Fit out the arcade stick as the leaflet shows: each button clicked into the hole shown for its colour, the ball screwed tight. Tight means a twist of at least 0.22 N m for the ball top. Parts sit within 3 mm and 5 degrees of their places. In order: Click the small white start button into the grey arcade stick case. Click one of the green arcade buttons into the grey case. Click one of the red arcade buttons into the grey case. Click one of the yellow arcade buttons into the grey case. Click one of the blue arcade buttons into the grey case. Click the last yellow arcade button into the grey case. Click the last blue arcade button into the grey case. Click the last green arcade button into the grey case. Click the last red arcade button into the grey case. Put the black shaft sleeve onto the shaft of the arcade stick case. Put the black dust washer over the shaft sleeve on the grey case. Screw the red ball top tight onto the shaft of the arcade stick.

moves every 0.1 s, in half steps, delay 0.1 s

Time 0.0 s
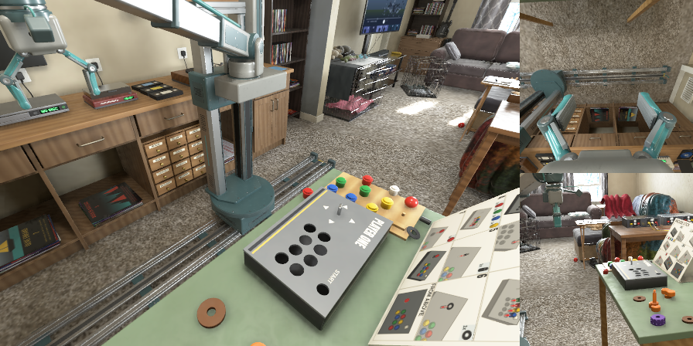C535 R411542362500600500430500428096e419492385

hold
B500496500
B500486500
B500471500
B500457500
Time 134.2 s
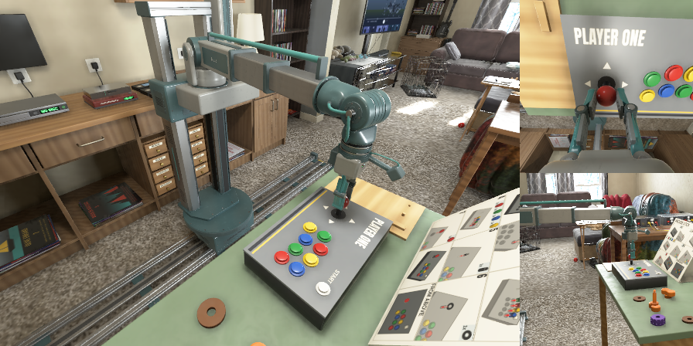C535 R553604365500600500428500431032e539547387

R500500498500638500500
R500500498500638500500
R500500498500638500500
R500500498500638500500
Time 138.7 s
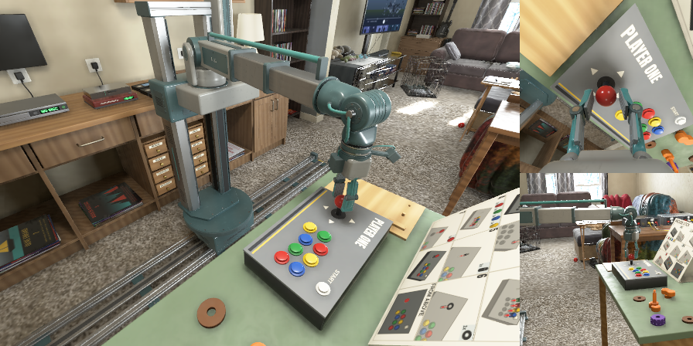C535 R553604365500600500524500403043e539547386

R500500500500362500500
R500500500500362500500
R500500500500362498500
R500500500500362498500
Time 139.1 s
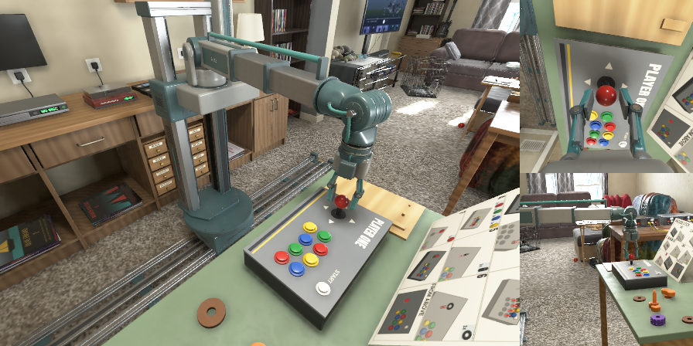C535 R553604365500600500588500453043e540547386

R500500500500370500500
R500500500500408500500
R500500500500452500500
hold
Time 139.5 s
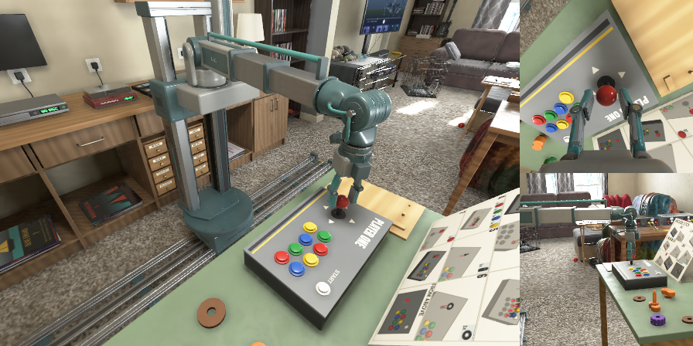C535 R553604365500600500596500526043e540547386

R500500500500498500477
R500500500
hold
hold
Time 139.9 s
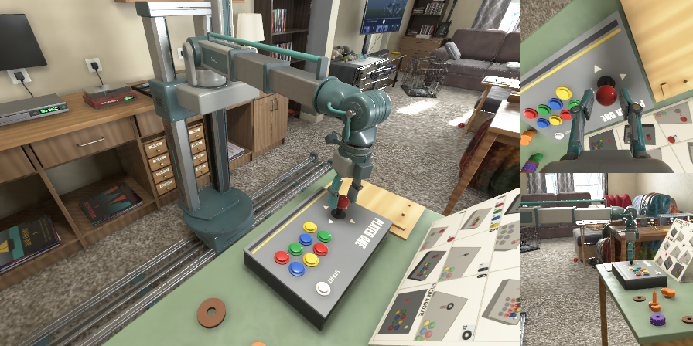C535 R553604365500600500594500533042e539547386

hold
hold
hold
hold
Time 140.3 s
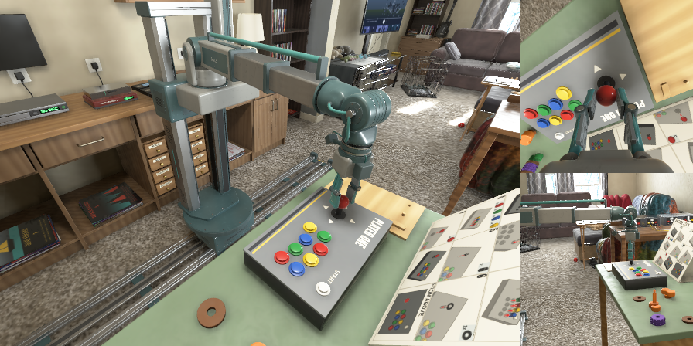C535 R553604365500600500595500533033e539547386

R500500500500546500500
R500500500500592500500
R500500500500628500500
R500500500500636500500
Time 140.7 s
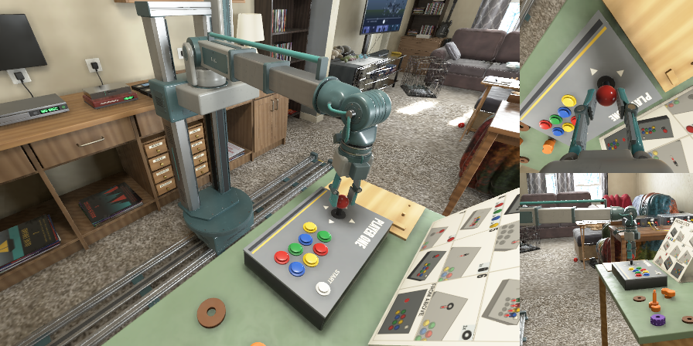C535 R553604365500600500600500501033e539547386

R500500500500638500500
R500500500500638500500
R500500500500638500500
R500500500500638500500
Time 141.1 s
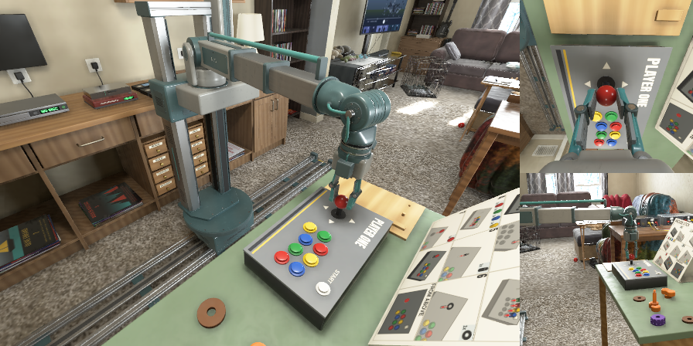C535 R553604365500600500568500427033e539547386

R500500500500638500500
R500500500500638500500
R500500500500638500500
R500500500500638500500
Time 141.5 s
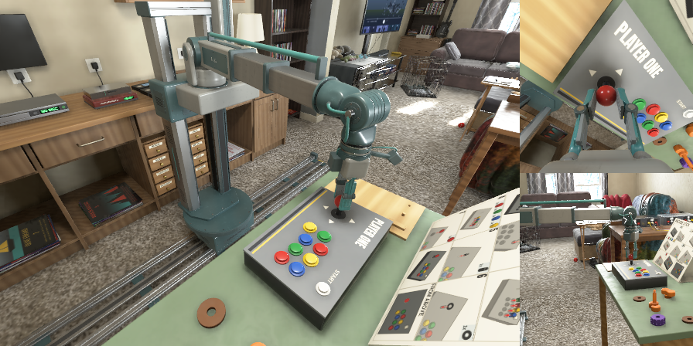C535 R553604365500600500492500400033e539548387

R500500498500638500500
R500500498500638500500
R500500498500638500500
R500500498500638500500
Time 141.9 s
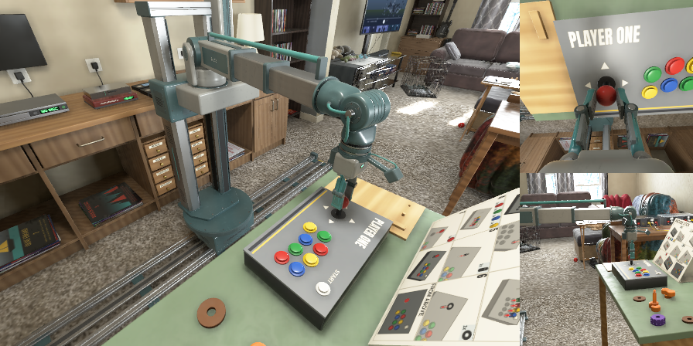C535 R553604366500600500421500439033e539548387

R500500498500640500500
R500500498500640500500
R500500498500638500500
R500500498500638500500
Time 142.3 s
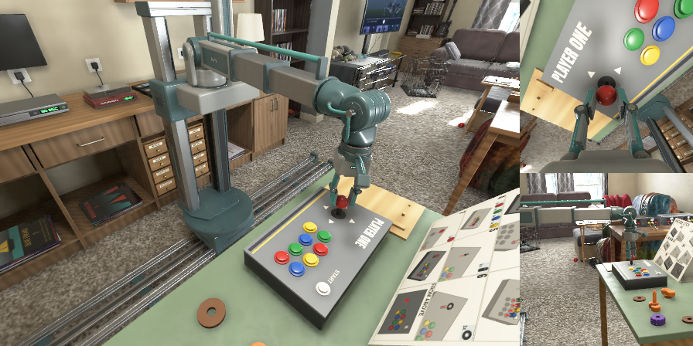C535 R553604366500600500402500518033e539548387

R500500498500638500500
R500500498500638500500
R500500498500638500500
R500500498500638500500
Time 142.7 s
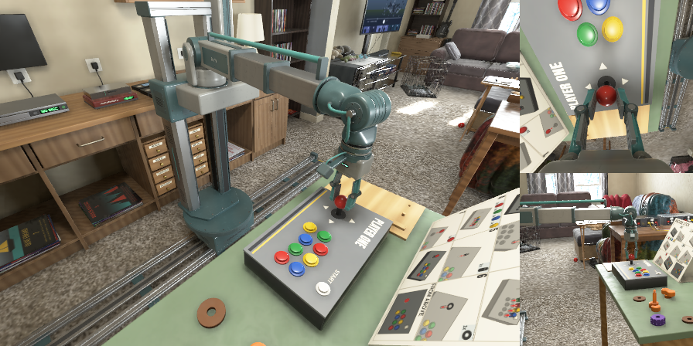C535 R553604365500600500447500585033e540548387

R498500498500638500500
R498500498500638500500
R498500498500638500500
R498500500500632500500
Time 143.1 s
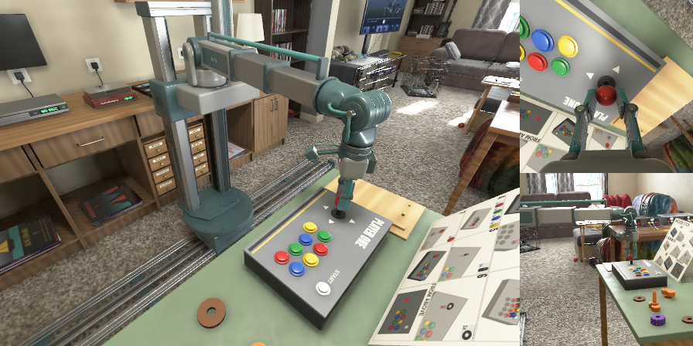C535 R553605365500600500527500596033e540548387

R500500500500594500500
hold
hold
hold
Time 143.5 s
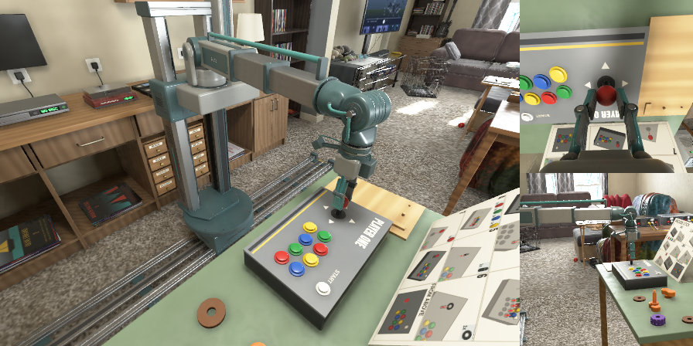C535 R553605365500600500571500571033e539548386

hold
R498500500500500500515
R498500500500500500510
hold
R500500500
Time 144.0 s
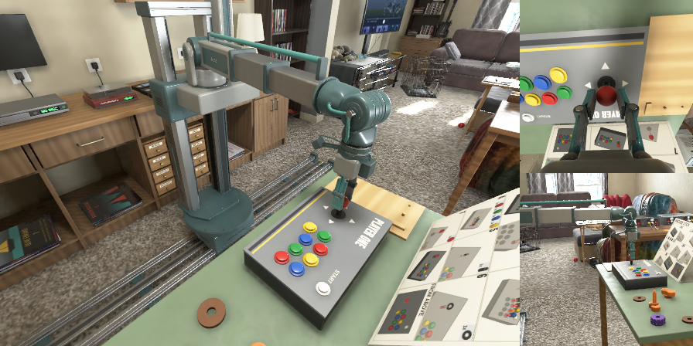C535 R553605365500600500571500570039e539548387

R502500500500494500500
R502500500500458500500
R500500500500418500500
R500500500500388500500
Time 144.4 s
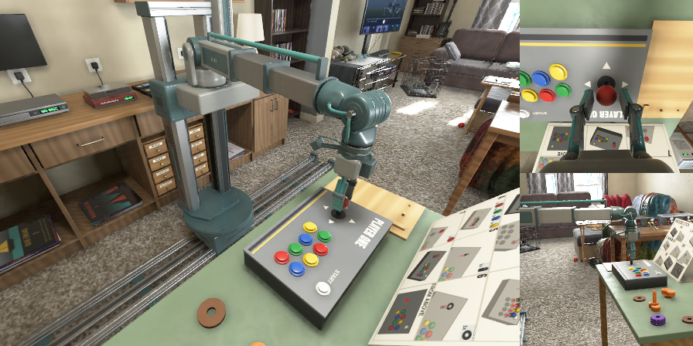C535 R553605365500600500561500579043e539548386

R500500500500376500500
R500500500500374500500
R500500500500374500500
R500500500500374500500
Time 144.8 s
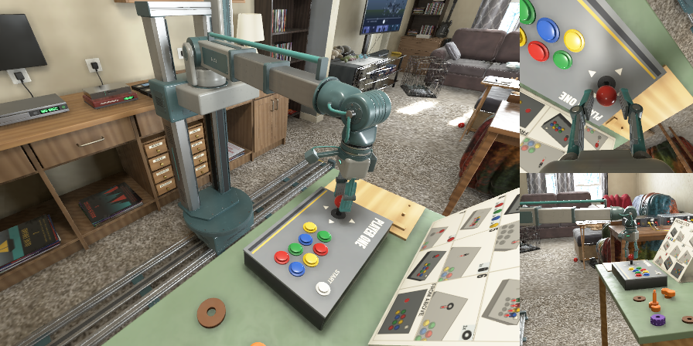C535 R553605365500600500492500600043e540548387

R500500500500374500500
R500500500500374500500
R500500500500374500500
R500500500500374500500
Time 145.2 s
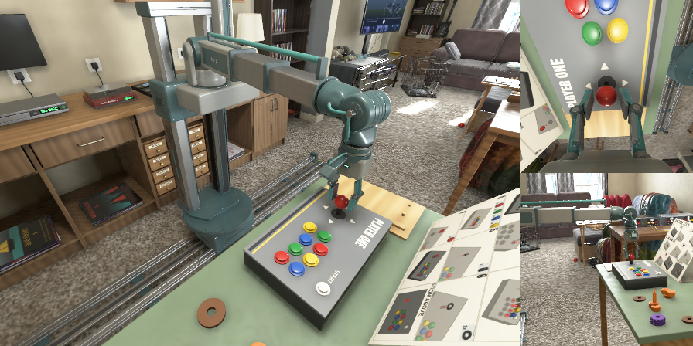C535 R553605365500600500426500567043e539548387

R500500500500374500500
R500500500500374500500
R500500500500374500500
R500500500500374500500
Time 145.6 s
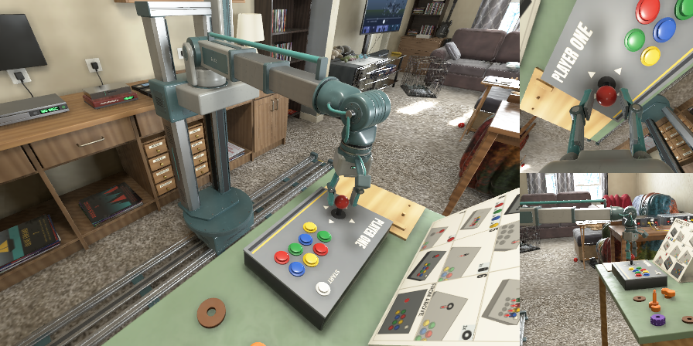C535 R553605365500600500400500497043e539548387

R500500500500374500500
R500500500500374500500
R500500500500380500500
R500500500500416500500
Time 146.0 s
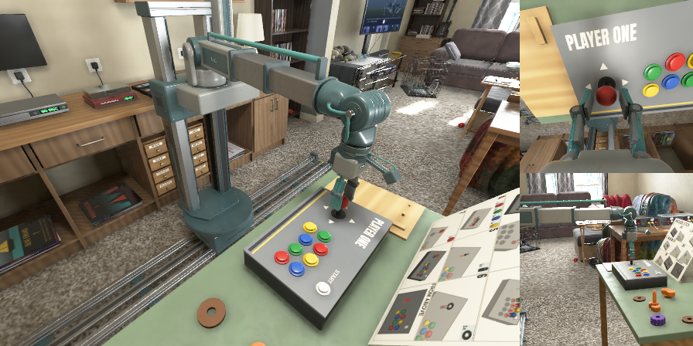C535 R553604365500600500430500429043e539548387

R500500500500456500500
hold
R500500500500498500477
hold
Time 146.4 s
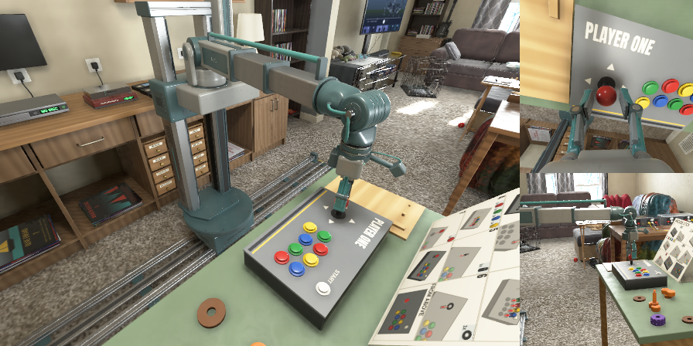C535 R553604365500600500452500412043e539548387

hold
hold
hold
hold
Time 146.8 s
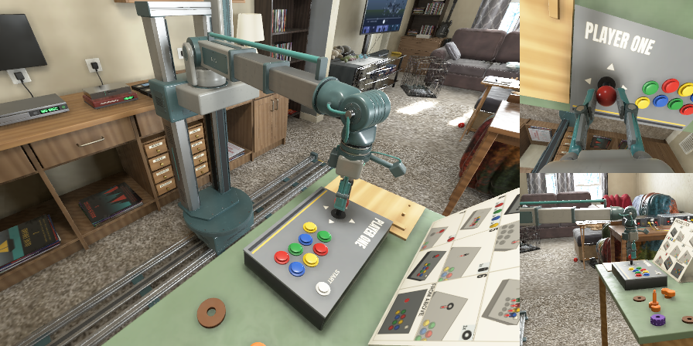C535 R553604365500600500452500412033e539548387

hold
hold
R500500500500546502500
R500500500500592502500
R500500500500626500500
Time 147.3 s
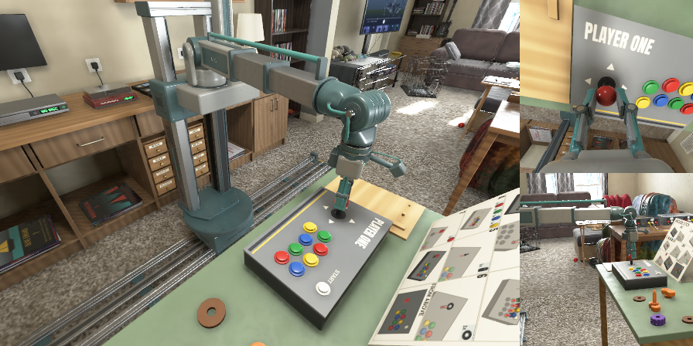C535 R553604365500600500447500415033e539548387

R500500500500634500500
R500500500500638500500
R500500500500638500500
R500500500500638500500
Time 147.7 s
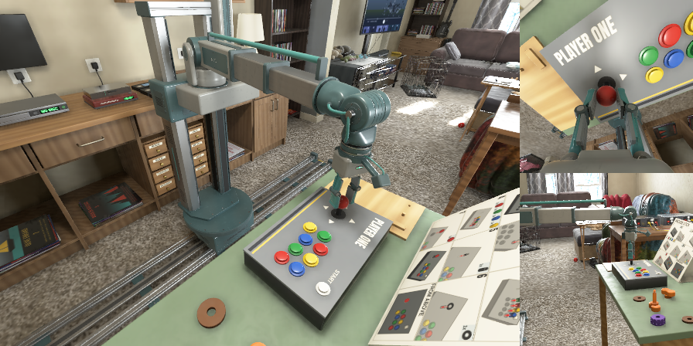C535 R553605365500600500403500477033e539548387

R500500500500638500500
R500500500500638500500
R500500500500638500500
R500500500500638500500
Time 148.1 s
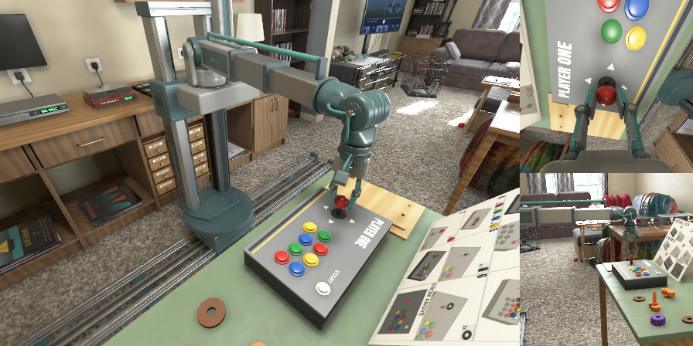C535 R553605365500600500418500557033e539548387

R500500500500638500500
R500500500500638500500
R500500500500630500500
R500500500500592500500
